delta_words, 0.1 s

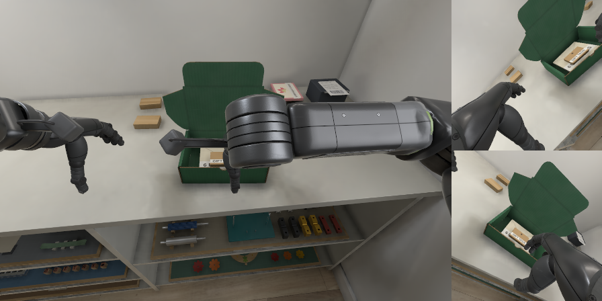R 16 336 274, 0 100 1, -4 -1 100, 64, tips 15 7 125, 24 87 125, 6 87 125, -10 40 66, -21 39 60. L -258 309 279, 0 100 1, -13 1 -99, 96, tips 15 18 120, 21 -111 121, 4 -112 122, -12 -112 119, -28 -109 99. Base. Head 0 36. Camera 1276, 0 70 71, 100 0 0

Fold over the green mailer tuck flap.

R left 2 down 3 away 7 tipnear 1 open 1t500499500i500500500m500500500r500500499l500500500 L left 2 down 4 away 7 tipaway 0t500500500i500500500m500500500l500500500 B503501499 E501500
